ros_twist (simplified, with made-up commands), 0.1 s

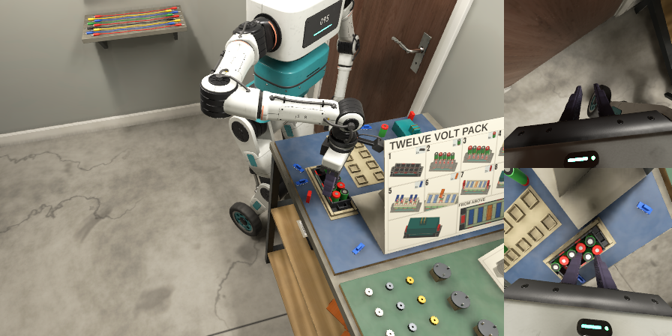R 451 -348 921, 0 0 -100, 20 -98 0, 31. L 110 331 369, 0 0 -100, 57 -82 0, 30. Base. Camera 689 -947 1672, -45 50 -74, 74 67 0

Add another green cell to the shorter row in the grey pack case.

right_twist: {linear: {x: 0.000, y: 0.000, z: 0.000}, angular: {x: 0.00, y: 0.00, z: 0.00}}
right_gripper: {position: 0.036}
left_twist: {linear: {x: 0.000, y: 0.000, z: 0.000}, angular: {x: 0.00, y: 0.00, z: 0.00}}
left_gripper: {position: 0.030}
cmd_vel: {linear: {x: 0.000, y: 0.000}, angular: {z: 0.00}}
